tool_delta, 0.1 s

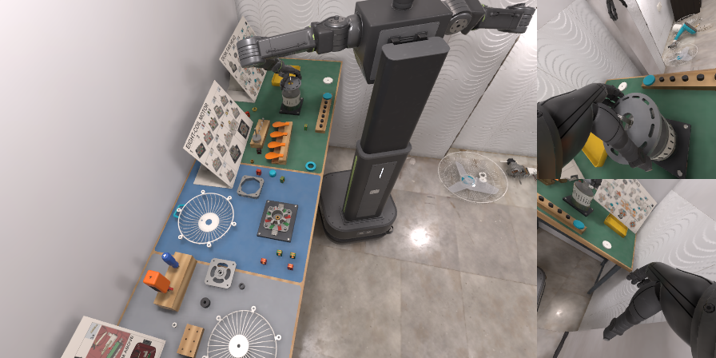R 596 915 1392, 0 100 0, -88 0 48, 81, tips 13 -10 103, 18 89 104, 3 90 105, -11 90 102, -24 88 86. L 24 973 1252, 6 100 -2, -81 4 -58, 81, tips 12 19 99, 18 -96 100, 3 -96 103, -11 -94 101, -24 -88 86. Base. Camera 1127, -8 82 57, 100 9 0

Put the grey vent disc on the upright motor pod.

R500500500t500500500r500500500 L501500509500500500500t498491503i500503501m500507501r501507502l499500499 B500500500
